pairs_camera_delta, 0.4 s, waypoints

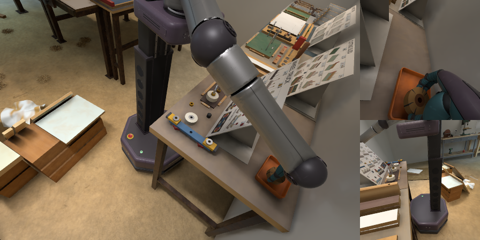R 339 194 610, -17 60 78, 86 -29 41, 49, tips 16 14 124, 23 78 125, 7 77 125, -10 43 56, -22 42 51. Base. Camera 1412, 17 -60 -78

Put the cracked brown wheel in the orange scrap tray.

position x=+23 y=-4 z=+13 rotation rx=-0.1 ry=+0.2 rz=-0.1 grip=-15 thumb thumb_x=+1 thumb_y=+22 thumb_z=-4 index index_x=-1 index_y=-12 index_z=-2 middle middle_x=+0 middle_y=-12 middle_z=-3 ring ring_x=+0 ring_y=+0 ring_z=+0 little little_x=+0 little_y=+0 little_z=+0
